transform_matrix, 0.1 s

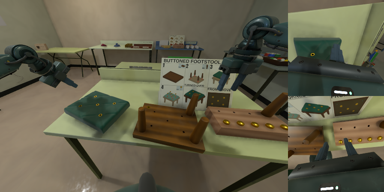R 488 -347 997, -1 -1 -100, 3 -100 0, 50. L 568 392 955, 49 -23 -84, 76 -36 54, 0. Base. Camera 117 2 1203, 82 2 -57, 3 -100 0
right matrix: 1.000 0.027 -0.010 0.488 0.027 -1.000 -0.005 -0.347 -0.010 0.005 -1.000 0.997; gripper: 0.050
left matrix: 0.434 0.759 0.485 0.568 0.901 -0.365 -0.234 0.392 -0.001 0.539 -0.842 0.955; gripper: 0.000
base: 0.000 0.000 0.000

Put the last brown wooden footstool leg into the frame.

right matrix: 0.881 0.473 -0.005 0.484 0.473 -0.881 -0.008 -0.403 -0.008 0.005 -1.000 0.999
left matrix: 0.433 0.760 0.485 0.568 0.901 -0.365 -0.234 0.392 -0.001 0.539 -0.843 0.955
